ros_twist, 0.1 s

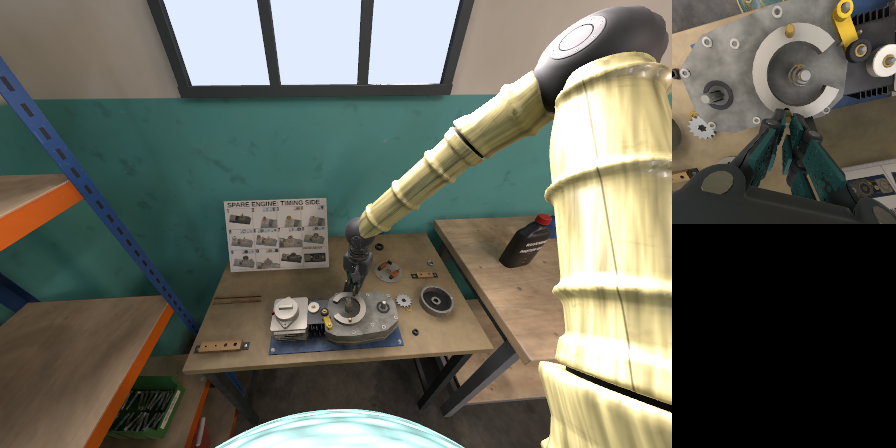R 607 -110 944, 0 0 -100, 51 86 0, 9. Camera 136 -7 1574, 79 -6 -61, -7 -100 0

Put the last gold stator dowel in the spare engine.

twist: {linear: {x: 0.000, y: 0.000, z: -0.016}, angular: {x: 0.00, y: 0.00, z: 0.00}}
gripper: {position: 0.000}
